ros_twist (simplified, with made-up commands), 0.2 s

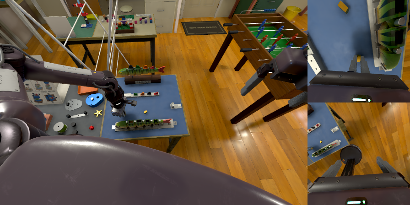R 386 -218 1229, 0 0 -100, 0 -100 0, 110. L 373 297 824, 0 0 -100, -100 -9 0, 10. Base. Head 18 59. Camera 120 21 1499, 49 16 -86, 30 -95 0

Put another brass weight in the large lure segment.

right_twist: {linear: {x: 0.000, y: 0.000, z: 0.000}, angular: {x: 0.00, y: 0.00, z: 0.00}}
right_gripper: {position: 0.110}
left_twist: {linear: {x: -0.001, y: -0.011, z: 0.076}, angular: {x: 0.00, y: 0.00, z: 0.00}}
left_gripper: {position: 0.007}
cmd_vel: {linear: {x: 0.000, y: 0.000}, angular: {z: 0.00}}
head: {pan: 0.00, tilt: 0.00}
